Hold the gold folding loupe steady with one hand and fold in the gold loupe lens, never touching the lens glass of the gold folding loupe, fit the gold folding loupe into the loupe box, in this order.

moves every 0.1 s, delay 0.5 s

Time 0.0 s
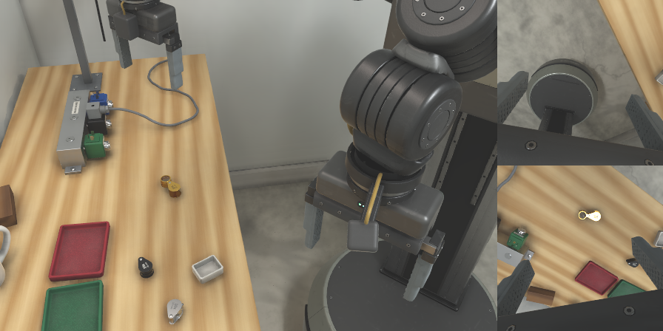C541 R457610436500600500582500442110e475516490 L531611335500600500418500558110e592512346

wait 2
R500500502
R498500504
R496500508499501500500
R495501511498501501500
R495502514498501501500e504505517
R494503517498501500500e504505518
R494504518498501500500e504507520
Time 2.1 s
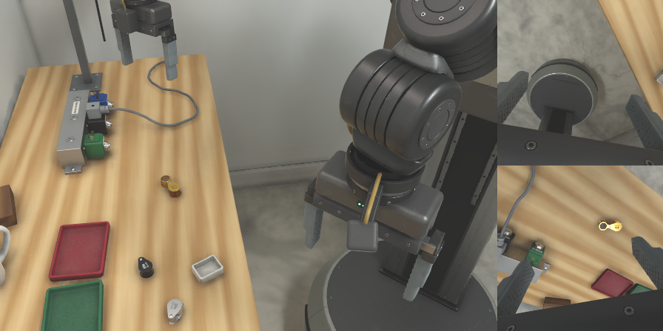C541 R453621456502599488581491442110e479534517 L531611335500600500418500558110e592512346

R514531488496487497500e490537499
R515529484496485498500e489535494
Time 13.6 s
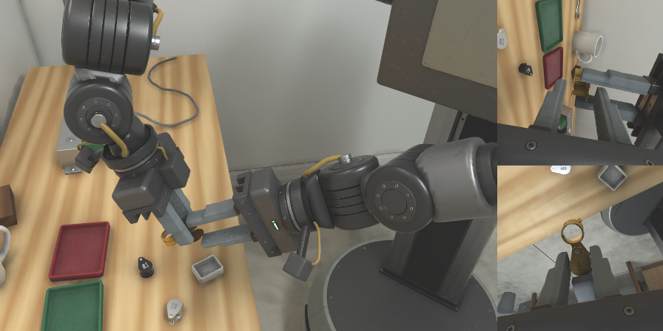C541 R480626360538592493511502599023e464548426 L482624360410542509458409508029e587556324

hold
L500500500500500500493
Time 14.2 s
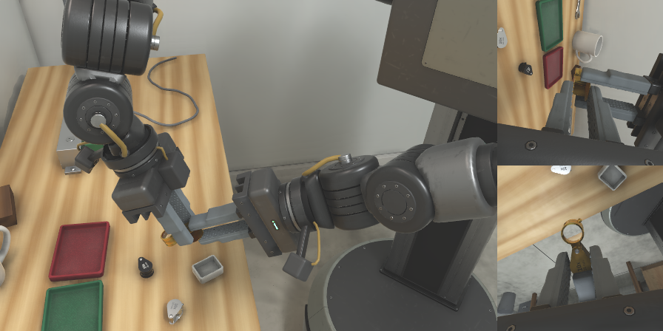C541 R480626360538592493512502599023e464548426 L482624360410542509458410508017e587556324

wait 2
R499497501500500499500
R496493501
R493489501499500498500
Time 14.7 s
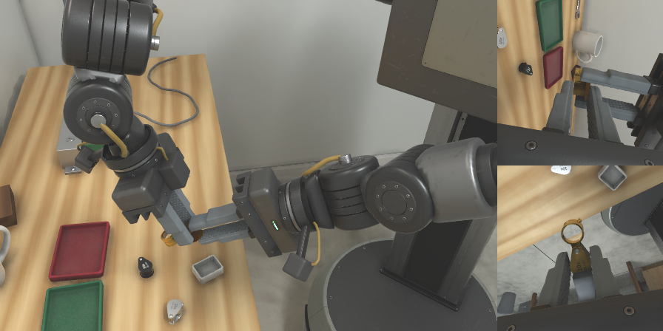C541 R480626360538592493512502599023e464548426 L482624360410542509458410508017e587556324

R493488501
R492490505500501498500e500492505
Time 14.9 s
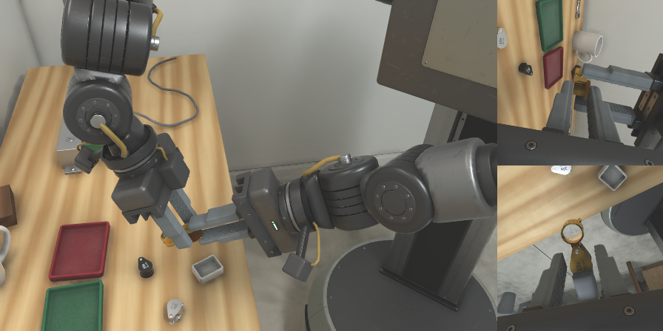C541 R480626360538592493512502599033e464548426 L482624360410542509458410508017e587556324

R491494510
R489500517500501499500
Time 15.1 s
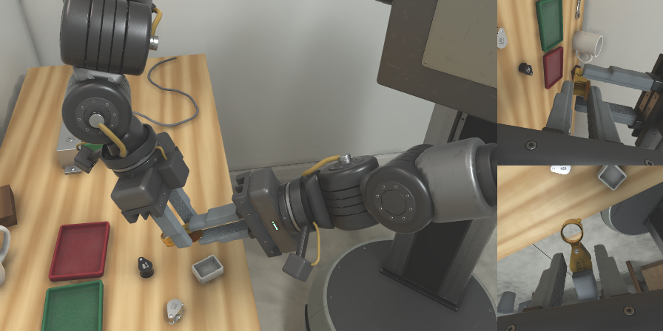C541 R479625360539592493511502599033e464547426 L482624360410542509458410508017e587556324

R488505524
R489508525
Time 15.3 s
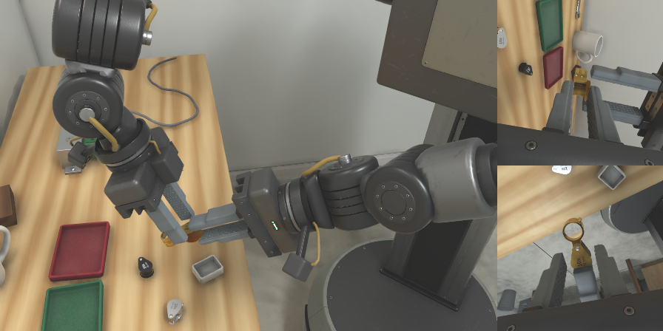C541 R478623360540591493511503599033e464546427 L482624360410542509458410508017e587556324

R492509521
R497511513
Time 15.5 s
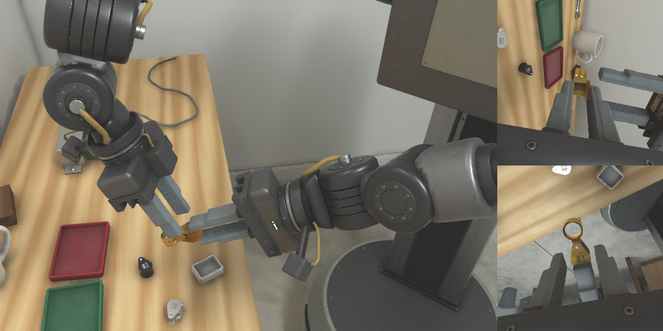C541 R476621362541591493512503599033e464545428 L482624360410542509458410508017e587556324

R502514506
R505514500
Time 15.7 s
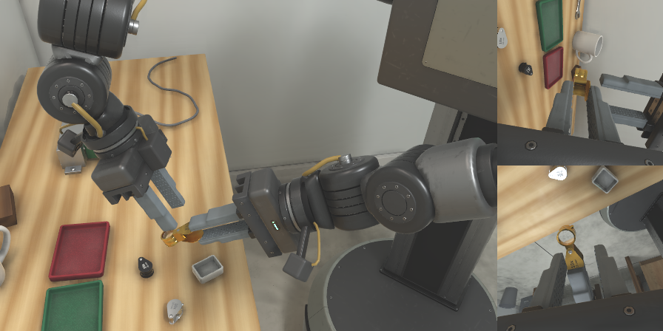C541 R474622366542591492513503599033e462545432 L482624360410542509458410508017e587556324

R505513498
R504509496
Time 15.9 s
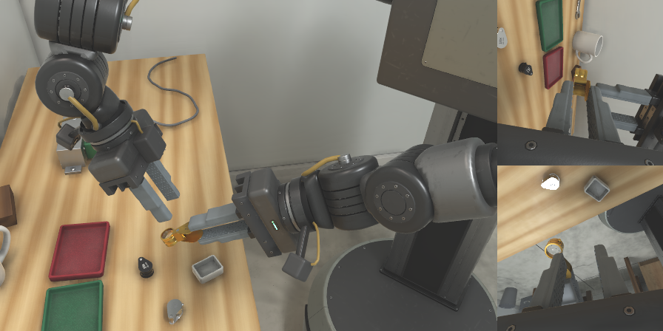C541 R472624371542591492513503599033e460546436 L482624360410543509458410508017e587556324

R502505494
R499501491
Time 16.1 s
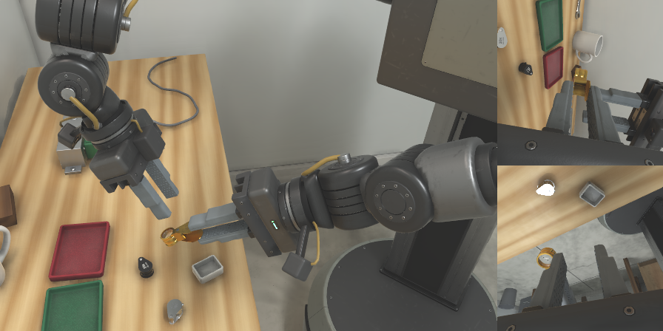C541 R472626372542591492513503599033e459548438 L482624360410542509458410508017e587556324

R498500489
R498500488
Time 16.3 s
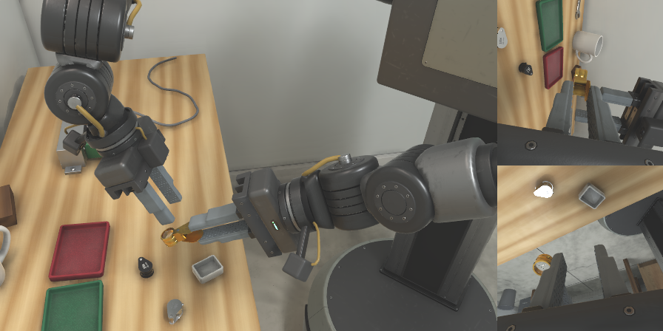C541 R473629372542591492513503599033e459549438 L482624360410542509458410508017e587556324

R499499487
R500498487
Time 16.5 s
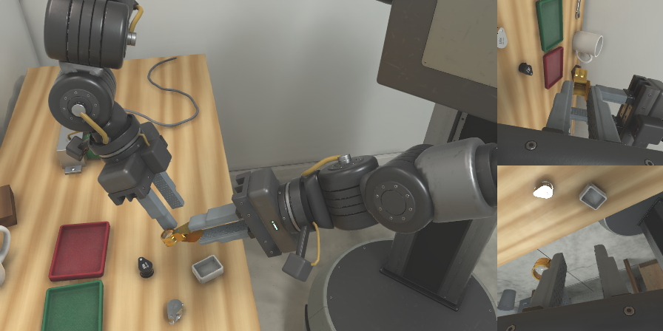C541 R473630371542591492513503599033e459550436 L482624360410543509458410508017e587556324

R502498488
R504497489
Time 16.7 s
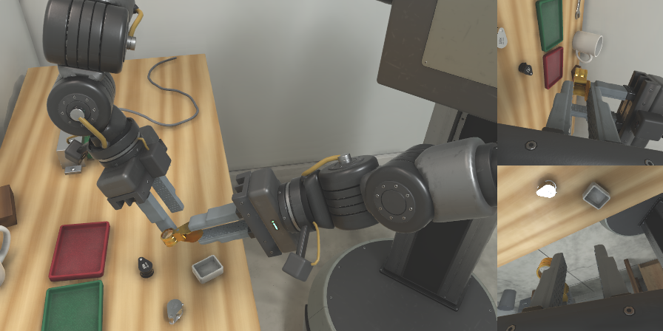C541 R473631369542591492513503599033e460551434 L482624360410542508458410508017e587556324

R507496491
R508495493
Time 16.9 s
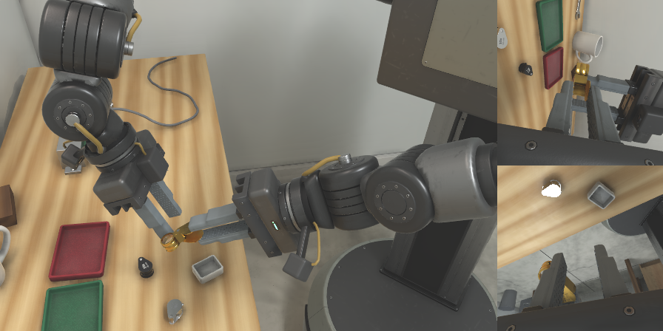C541 R473630367542591492513503599033e461550431 L482624360410543508458410508017e587556324

R508496495
R508496496
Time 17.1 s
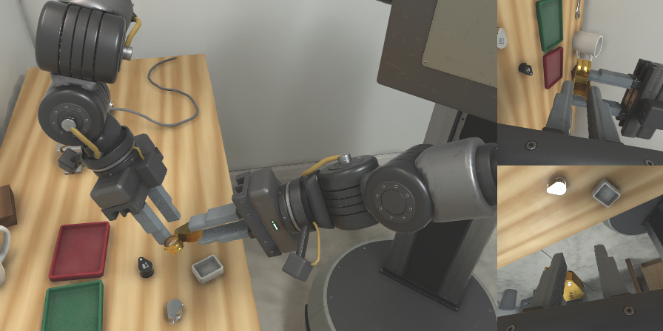C541 R473630364542591492513503599033e462550429 L482624360410542508458410508017e587556324

R508496498
R507495500
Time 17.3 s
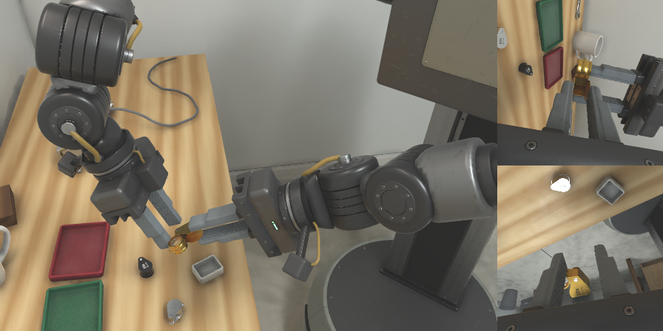C541 R474629362542591492513503599033e463550427 L482624360410542508458410508017e587556324

R506496502
R506496502
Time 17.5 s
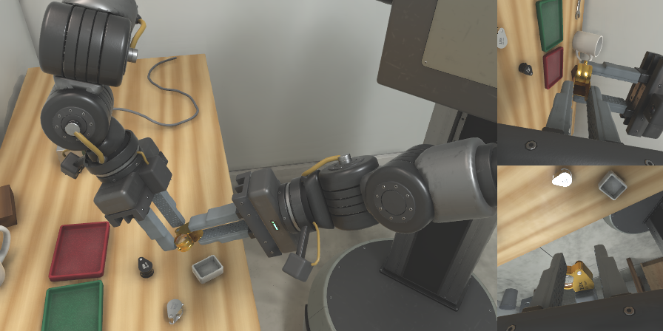C541 R475629361541591492513503599033e463550426 L482624360410542508458410508017e587556324

R506497502
R505497501
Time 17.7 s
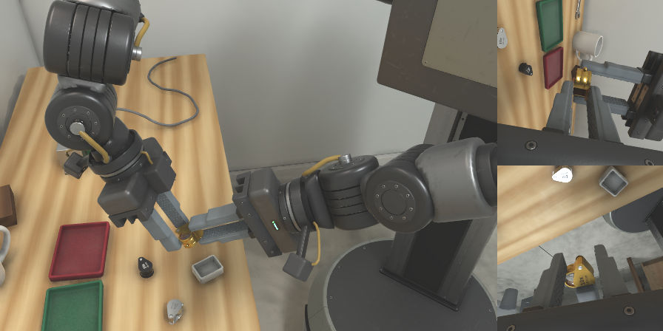C541 R477628360542591492513503599033e463550426 L482624360410542509458410508017e587556324

hold
hold
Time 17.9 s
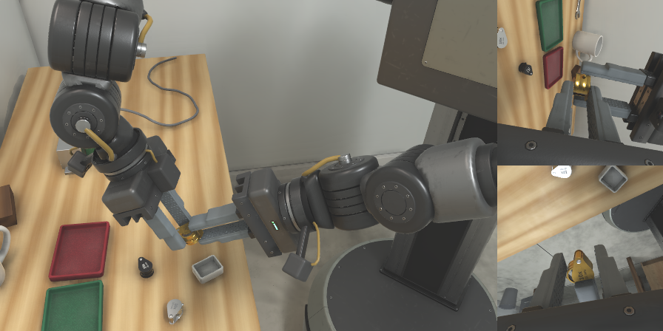C541 R478627361541591492513503599033e463549427 L482624360410542509458410508017e587556324

hold
R499497498500499500500
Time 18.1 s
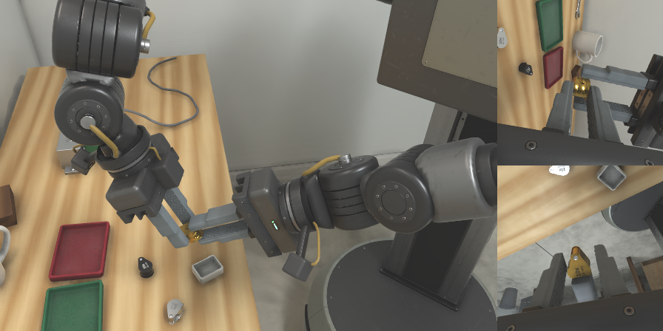C541 R479626361541591492513503599033e463549428 L482624360410542509458410508017e587556324

R498494496499499500467
R498495497499499500500
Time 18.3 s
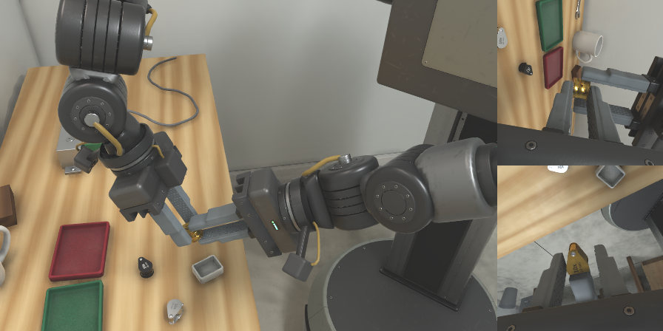C541 R480626361541591492513503599033e463549428 L482624360410542509458410508017e587556324

R499498499
hold
hold
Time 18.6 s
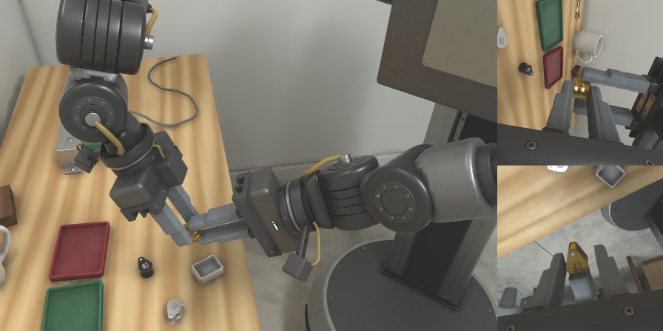C541 R480626361542591492513503599033e463549428 L482624360410542509458410508017e587556324

hold
L501499500500500500515
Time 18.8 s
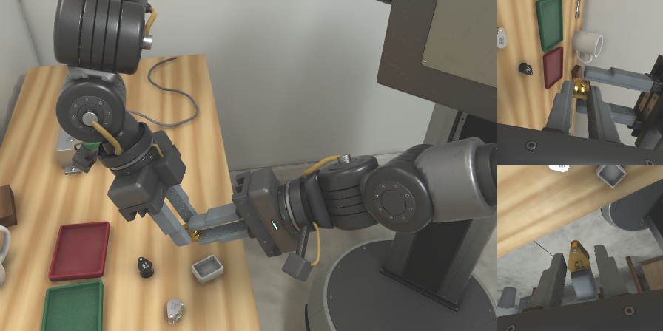C541 R479625360542591492512503599029e463548427 L482624360410542509458410508017e587556324

hold
hold
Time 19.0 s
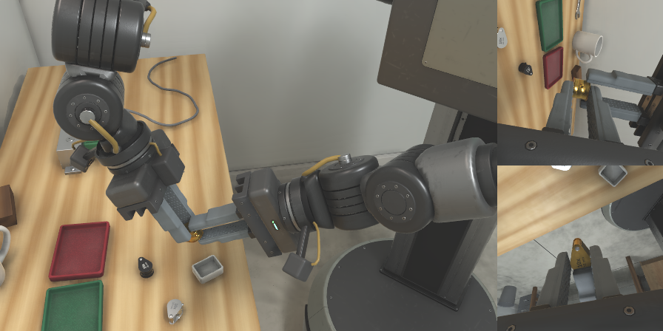C541 R479625360542591492512504599023e463548427 L482624360410542508458410508017e587556324

hold
hold
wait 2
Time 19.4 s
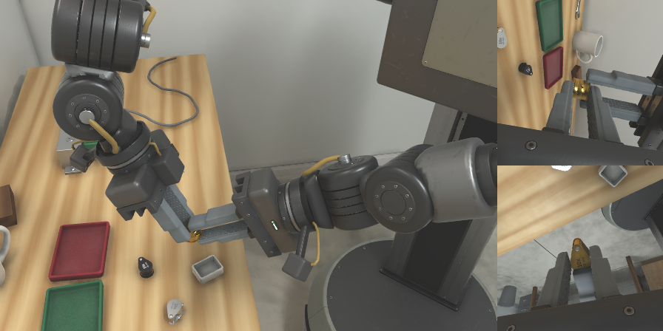C541 R479625360542590492511504599023e463548427 L482624360410543508458410508017e587556324

hold
R499505503499498501500 L503499500
R496514509498494504500 L509496499
R497526517497488509500e496502509 L518492498
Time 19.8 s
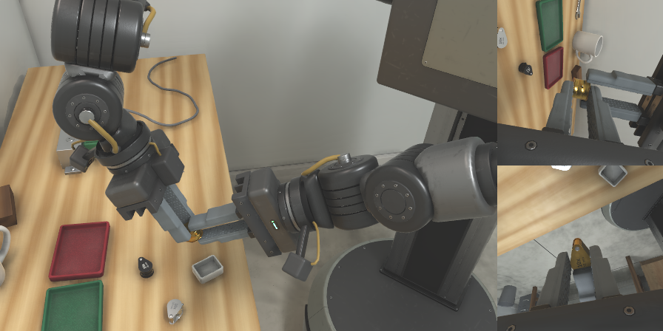C541 R479625360542590492512504599023e463548427 L482624360410543508458410508020e587555324

R502536526496481515500 L526487497
R508542530496476518500 L530486498
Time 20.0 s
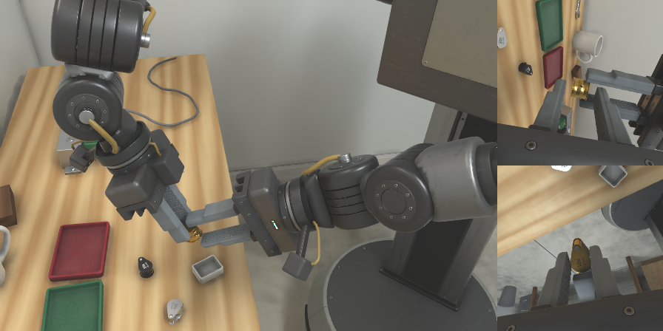C541 R479625360542591492512504599023e463548427 L482624360410543508458410508032e587555324

R511545531496473519500 L528486498
R511547526498473519500 L522490499e513486493
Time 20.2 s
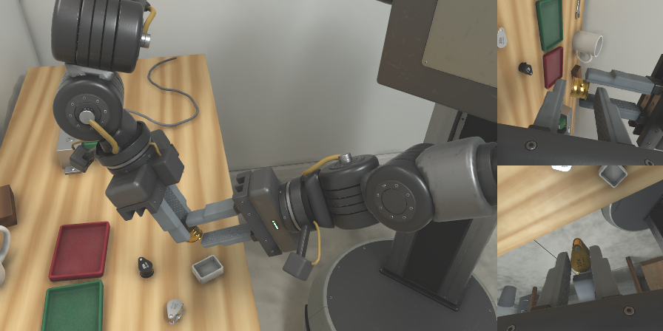C541 R479626361541591492510505599023e463549428 L483624360410543509458410508032e587555323

R508549521500473518500 L514493498
R506543514501478514500 L507497499
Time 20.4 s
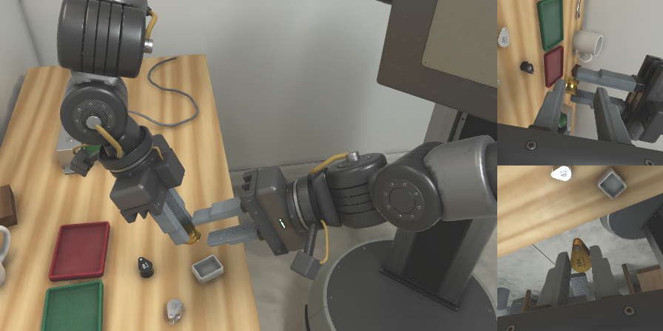C541 R478632365535593494500507600023e462549430 L487622359410543508458410508032e591552321

R503532507501486509500 L503499499
R501519503500493505500
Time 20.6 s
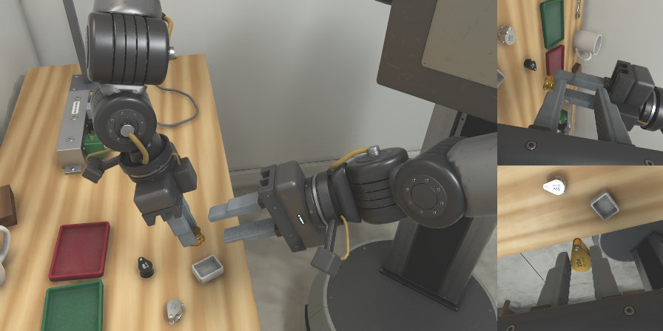C541 R480641371524597496482509598023e461551432 L493619359410542508458410508032e594549318

R500509502
hold
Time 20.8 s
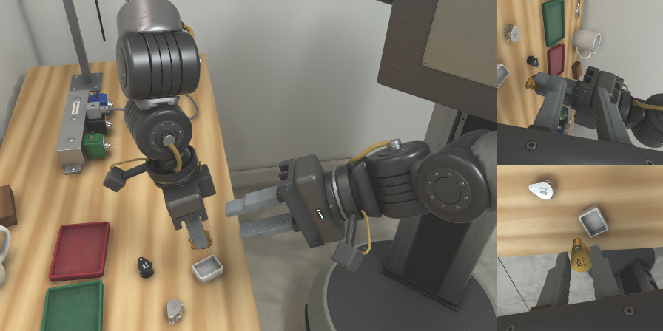C541 R482650376511599498463506593023e461554429 L497617359410542508458409508032e596546317

hold
hold
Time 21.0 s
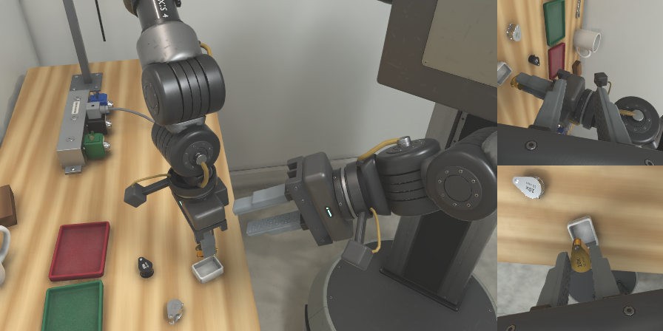C541 R483658378503600500450502586023e462557426 L498617358410542508458410508032e597546317

R499502499
R498504499
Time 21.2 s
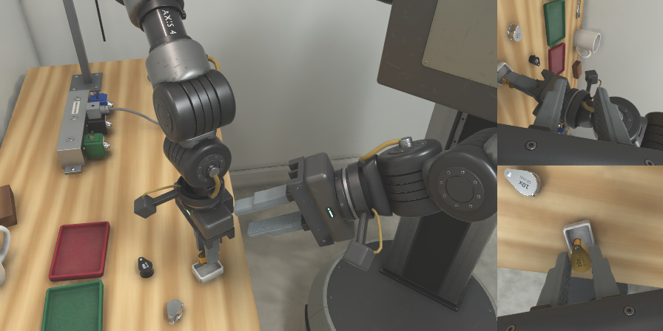C541 R483662379500600500446500584023e462558425 L498617358410542508458410508032e597546317

R499506499
R500507499
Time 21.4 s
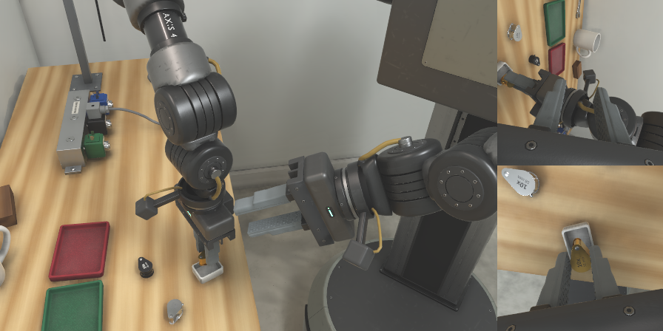C541 R483662379500600500446500584023e462559425 L498617358410542508458410508032e597546317

R500507500
R500507500
R500507500
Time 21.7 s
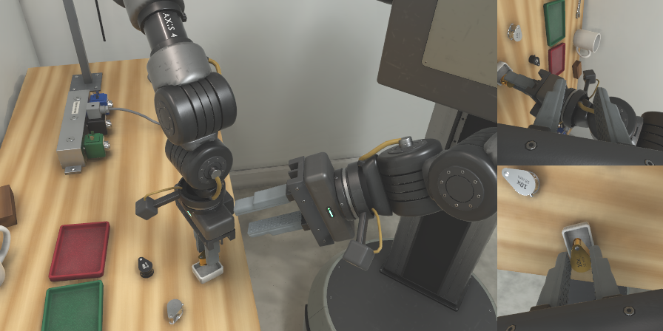C541 R483662379500600500446500584023e462559425 L498617358410542508458410508032e597546317

R500508500
R500507500e498509502
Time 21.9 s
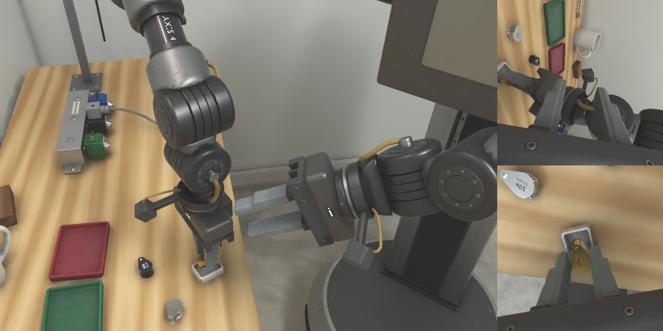C541 R482664378500600500446500584023e462560425 L498617358410543508458410508032e597546317

R500505500e497510504
hold
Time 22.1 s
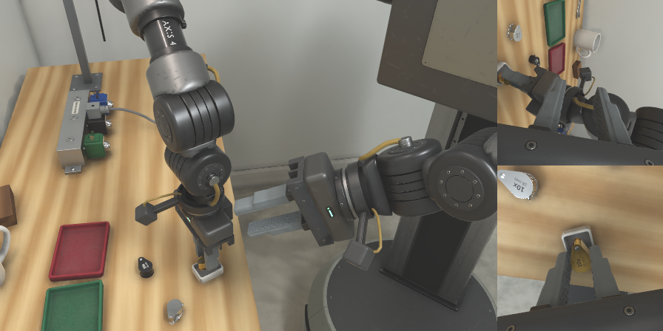C541 R482665378500600500446500584023e462561424 L498617358410542508458410508032e597546317

R500501500
hold
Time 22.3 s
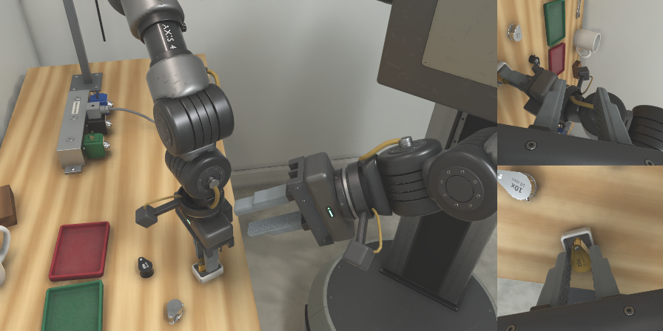C541 R482666378500600500446500584023e462562424 L498617358410542508458410508032e597546317

hold
R501500500500500500510
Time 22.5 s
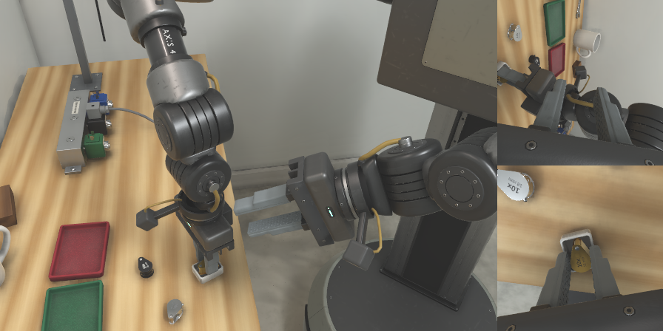C541 R482668378500600500446500584023e462565425 L498617358410542508458410508032e597546317

R500500500500500500508
hold
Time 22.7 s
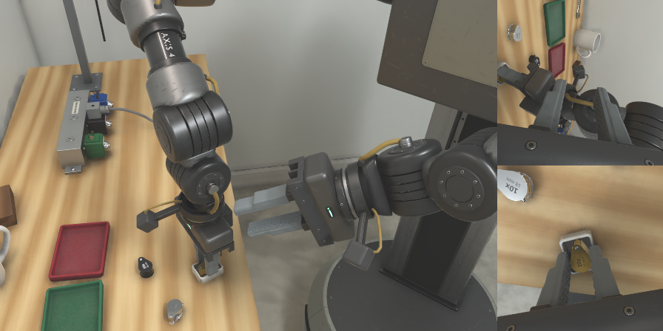C541 R482669378500600500446500584023e461565425 L498617358410543508458410508032e597546317

hold
R501496501
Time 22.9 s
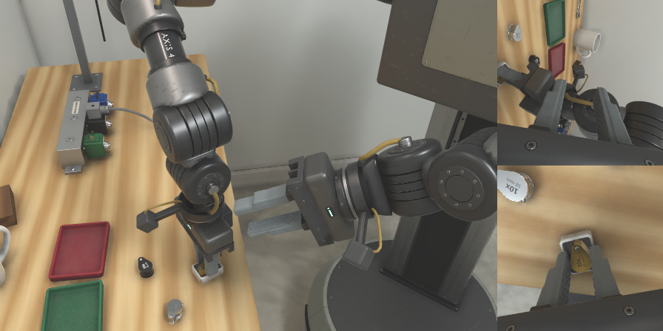C541 R482669378500600500446500584023e462565425 L498617358410542508458410508032e597546317

R501489501
R500478500
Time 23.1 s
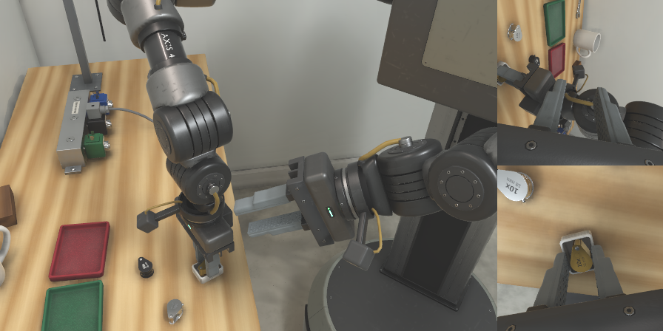C541 R482669378500600500446500584033e462565425 L498617358410542508458410508032e597546317

R500469500
R500465500
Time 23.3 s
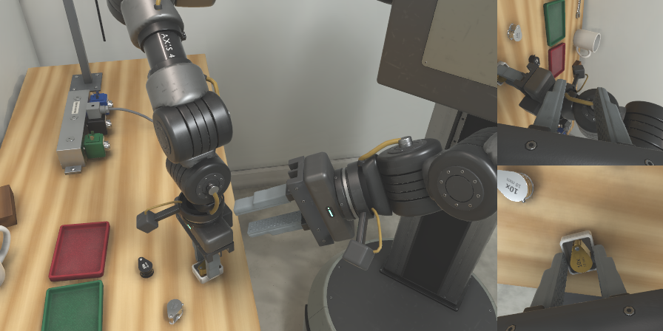C541 R482669378500600500446500584031e462565425 L498617358410542508458410508032e597546317

R500467500
R500474500
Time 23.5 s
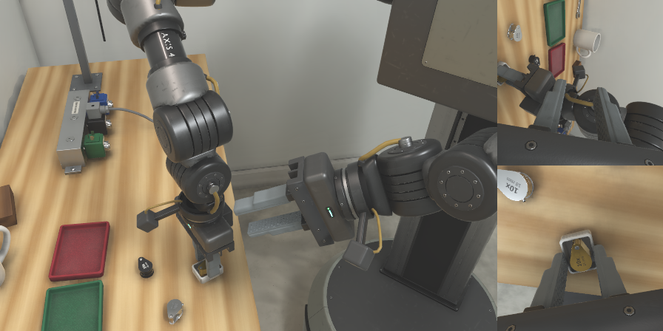C541 R483667378500600500446500584031e461564425 L498617358410543508458410508032e597546317

R500483500
R500491500
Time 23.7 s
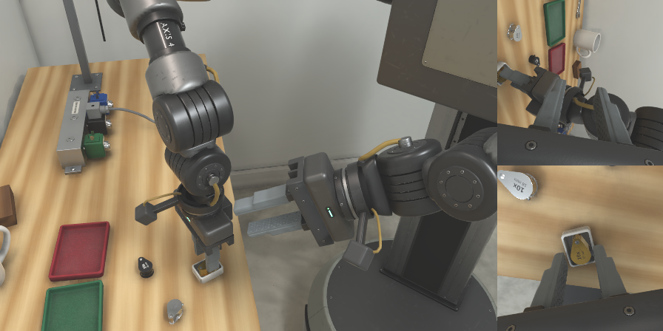C541 R482661378500600500446500584031e461560426 L498617358410542509458410508032e597546317

R501496500
R501499500
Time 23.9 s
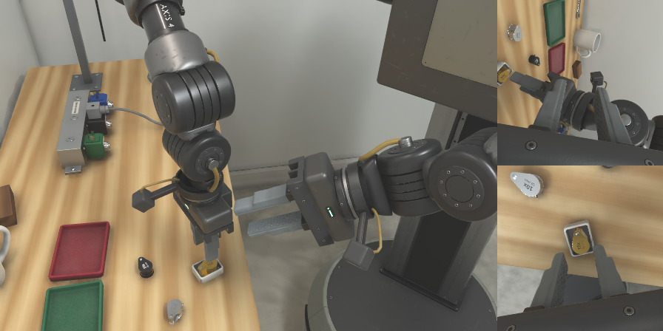C541 R482655378500600500446500584031e461556428 L498617358410542509458410508032e597546317

hold
hold
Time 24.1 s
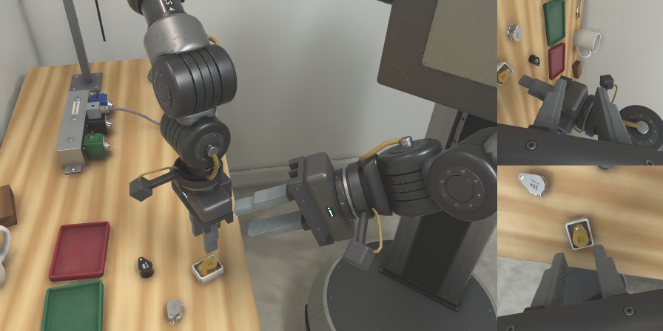C541 R482651378500600500446500584031e461554429 L498617358410542508458410508032e597546317

hold
hold
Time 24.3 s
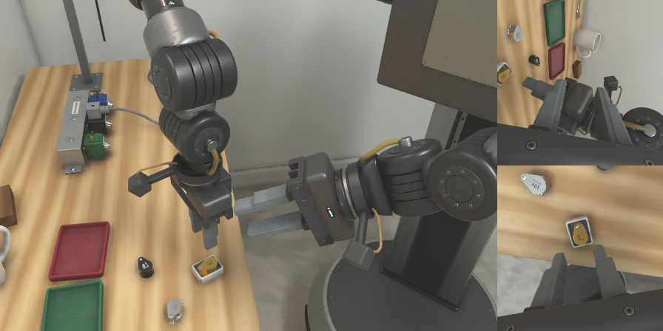C541 R482650378500600500446500584031e461553429 L498617358410542508458410508032e597546317

hold
hold
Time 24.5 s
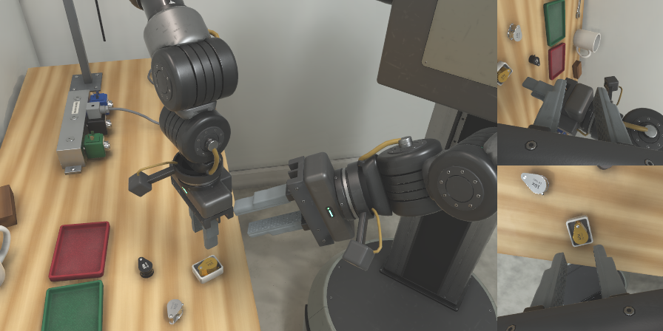C541 R482650378500600500446500584031e461553429 L498617358410542508458410508032e597546317

hold
hold
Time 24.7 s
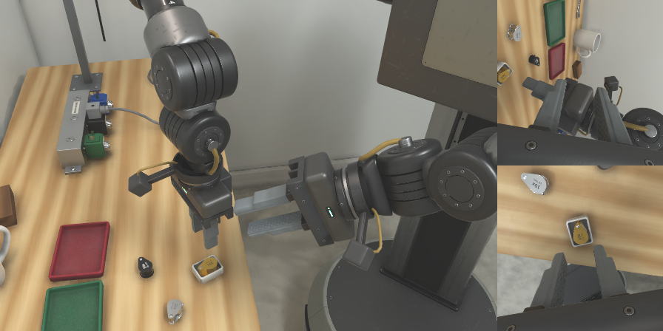C541 R482650378500600500446500584031e461553429 L498617358410542508458410508032e597546317

hold
hold
